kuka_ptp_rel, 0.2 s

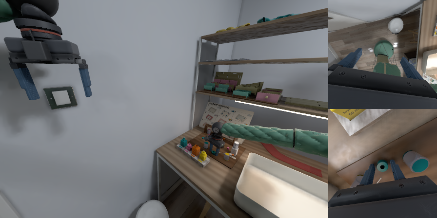R joints 88 77 -102 103 86 -75 -72, 686 -578 22, 0 0 -100, 99 15 0, 44. L joints 130 48 -86 120 -49 104 -101, 498 153 563, 0 0 -100, 0 -100 0, 110. Torso joints 607. Base. Camera 150 -29 627, 90 -26 -35, -27 -96 0

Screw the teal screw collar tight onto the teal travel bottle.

R: PTP_REL {A1 -0.04, A2 0.06, A3 -0.01, A4 0.03, A5 0.08, A6 -0.01, A7 -0.06}
R: GRIP(23.5)
